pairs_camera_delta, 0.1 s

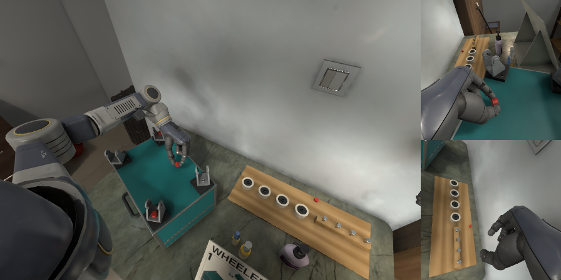R 487 153 402, 0 67 74, -40 -68 62, 17, tips 15 25 125, 15 69 126, 6 43 75, -10 40 66, -22 39 60. L -115 76 643, -7 95 30, -97 -13 18, 3, tips 15 -34 125, 16 -60 126, 6 -44 67, -10 -41 60, -22 -40 54. Base. Camera 740, 0 -68 -74

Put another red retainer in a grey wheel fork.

R: position x=+0 y=+0 z=+0 grip=+1 thumb thumb_x=+1 thumb_y=+0 thumb_z=+0 index index_x=+0 index_y=+0 index_z=+0 middle middle_x=+0 middle_y=+0 middle_z=+0 ring ring_x=+0 ring_y=+1 ring_z=+0 little little_x=+1 little_y=+0 little_z=+0 | L: position x=+4 y=+0 z=-5 rotation rx=+10.5 ry=+8.5 rz=-1.1 grip=-3 thumb thumb_x=+1 thumb_y=-7 thumb_z=-2 index index_x=+1 index_y=+6 index_z=-2 middle middle_x=+0 middle_y=+0 middle_z=+1 ring ring_x=+0 ring_y=+0 ring_z=+1 little little_x=+1 little_y=+0 little_z=+1 | base forward=+0 left=+0 turn_left=+0.0
